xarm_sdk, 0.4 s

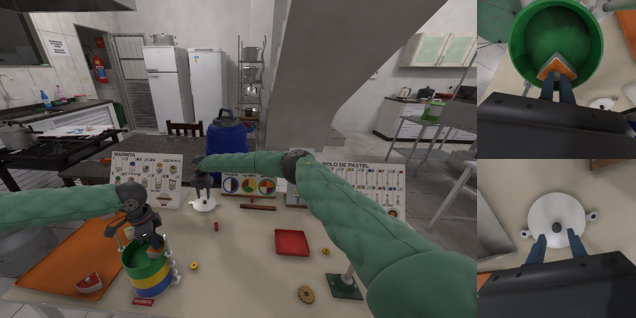R 973 -5 61, 0 0 -100, -31 -95 0, 42. L 624 166 165, 2 -14 -99, 98 21 -1, 12. Base. Camera 156 -17 704, 87 -20 -46, -22 -98 0
right.set_servo_cartesian([973.1, -4.9, 61.1, 179.8, 0.2, -18.1])
right.set_gripper_position(321)
left.set_servo_cartesian([623.7, 165.6, 165.4, -179.4, 7.8, 102.0])
left.set_gripper_position(89)
base.move(0.0, 0.0, 0.0)

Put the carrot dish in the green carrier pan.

right.set_servo_cartesian([972.6, -4.9, 61.7, 179.8, 0.1, -18.1])
left.set_servo_cartesian([623.4, 165.9, 163.3, -179.5, 7.9, 102.0])
left.set_gripper_position(206)
